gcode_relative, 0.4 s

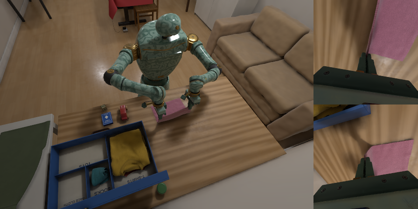R 636 -176 863, 20 7 -98, -98 -4 -20, 3. L 620 45 859, 20 -4 -98, -98 -6 -20, 3. Base. Camera 1031 -356 1677, -51 20 -84, 31 95 4

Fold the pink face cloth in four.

T1 G91 G1 X-7.9 Y-0.4 Z3.2 A0.7 B-1.0 C-0.1 S0.7
T2 G91 G1 X-7.3 Y0.2 Z2.0 A-0.7 B-1.3 C0.2 S3.0
